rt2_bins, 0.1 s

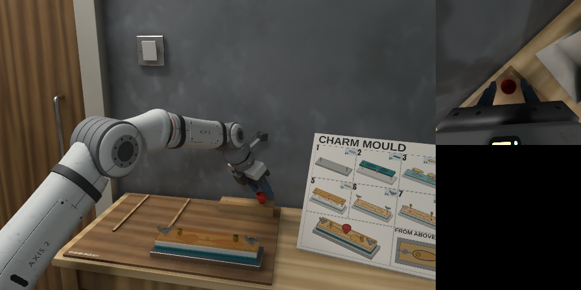R 862 28 80, 56 -12 -82, -21 -98 0, 52. Base. Camera 50 -509 498, 72 63 -28, 66 -75 0

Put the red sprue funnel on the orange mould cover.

0 128 128 128 128 128 128 134 128 128 128
